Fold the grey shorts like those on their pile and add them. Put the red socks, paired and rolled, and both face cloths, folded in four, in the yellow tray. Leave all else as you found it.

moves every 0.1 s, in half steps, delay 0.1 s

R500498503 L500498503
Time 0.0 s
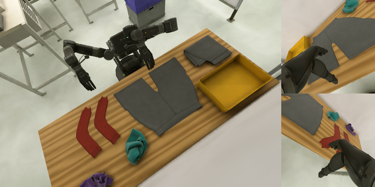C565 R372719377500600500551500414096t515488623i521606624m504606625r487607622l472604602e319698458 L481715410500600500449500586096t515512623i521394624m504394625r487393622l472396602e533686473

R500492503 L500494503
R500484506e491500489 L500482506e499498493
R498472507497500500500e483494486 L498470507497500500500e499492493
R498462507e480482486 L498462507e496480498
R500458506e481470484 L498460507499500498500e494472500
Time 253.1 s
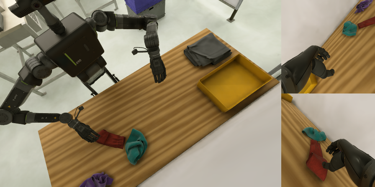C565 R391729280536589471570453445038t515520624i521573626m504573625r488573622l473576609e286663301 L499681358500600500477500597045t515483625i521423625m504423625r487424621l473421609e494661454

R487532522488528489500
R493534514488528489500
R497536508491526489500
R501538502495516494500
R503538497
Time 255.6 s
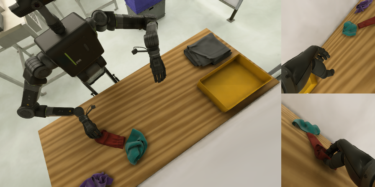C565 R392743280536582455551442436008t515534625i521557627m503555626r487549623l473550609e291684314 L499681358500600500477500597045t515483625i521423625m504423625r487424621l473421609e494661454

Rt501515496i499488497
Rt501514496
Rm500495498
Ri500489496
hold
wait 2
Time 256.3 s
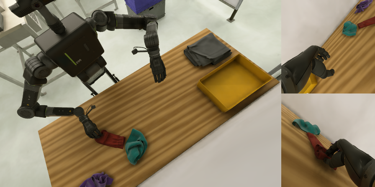C565 R392743280536582455551442436006t515534625i522556627m504555626r487549623l473549609e291685314 L499681358500600500477500597045t515483625i521423625m504423625r487424621l473421609e494661454

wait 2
R490508501
R478508505
R472508508
R472506508503500503500
R472506508
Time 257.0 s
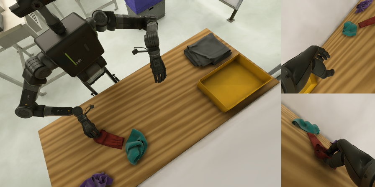C565 R387743281536582455551443436006t516535625i522556627m504555626r487550623l473549609e288682314 L499681358500600500477500597045t515483625i521423625m504423625r487424621l473421609e494661454

R471506509
R472506511504500502500e488478495
R474504509e489476491
R475502508505500503500
R478500505508498506500
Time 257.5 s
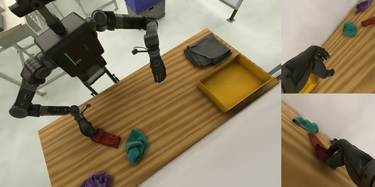C565 R381743283535583457552444435006t516535625i522556627m504555626r487550623l473549609e284676313 L499681358500600500477500597045t515483625i521423625m504423625r487424621l473421609e494661454

R487492500514496514500
R498486494521492519500
R506478492522490520500
R509474492522490520500
R509474492522490520500
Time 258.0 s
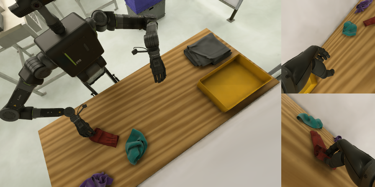C565 R380738283522595476565468431005t516535625i522555627m504554626r487548622l473549609e285664304 L499681358500600500477500597045t515483625i521423625m504423625r487424621l473421609e494661454

R511474491522490520500
R513478491521488522500
R515480493519486523500
R516484491519486523500
R518486490518484524500
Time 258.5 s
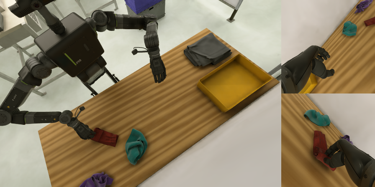C565 R383734281505600494576492435005t516534625i522555627m504554625r487548622l473549609e289657296 L499681358500600500477500597045t515483625i521423625m504423625r487424621l473421609e494661454

R519486489518484524500r500499499
R521488490518484524500
R523490491518484521500
R525492492519484523500
R525496492516484525500
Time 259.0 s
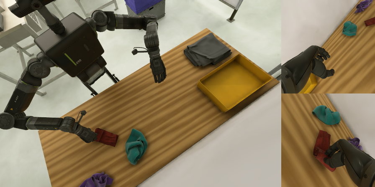C565 R389731278481598511583522450005t516534625i522555626m504553625r487548622l473549609e299662291 L499681358500600500477500597045t515483625i521423625m504423625r487424621l473421609e494661454

R526500494514484525500
R526502494511484525500
R528504492511484525500
R529506494511484525500
R527506495511484525500
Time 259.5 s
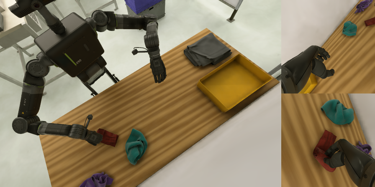C565 R395733276457588517582547466005t516534625i522554626m504553625r487548622l473549609e317671287 L500681358500600500477500597045t515483625i521423625m504423625r487424621l473421609e494661454

R527506495511484525500
R527508495511484525500
R526510496507484523500
R524512498505488522500
R523514499505490522500
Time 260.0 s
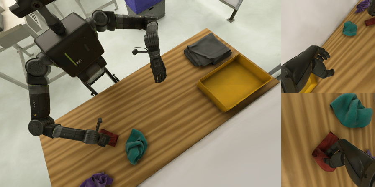C565 R401735275437576517574565480004t516534625i522554626m504553625r487548622l473549609e337674285 L500681358500600500477500597045t515483625i521423625m504423625r487424621l473421609e494661454

R521516497504490520500
R519518497503490519500
R517518499503490516500
R510510499501494510500
hold
